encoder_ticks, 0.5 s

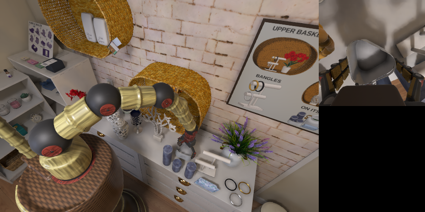R joints 36 64 31 59 0 26 -8, 552 -384 69, 0 0 -100, -48 -88 0, 124. Torso joints 537. Base. Camera -52 -469 1113, 63 33 -70, 46 -89 0
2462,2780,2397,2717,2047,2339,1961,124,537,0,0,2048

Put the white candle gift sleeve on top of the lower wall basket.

2486,2607,2429,2851,2050,2349,1961,122,537,0,0,2048
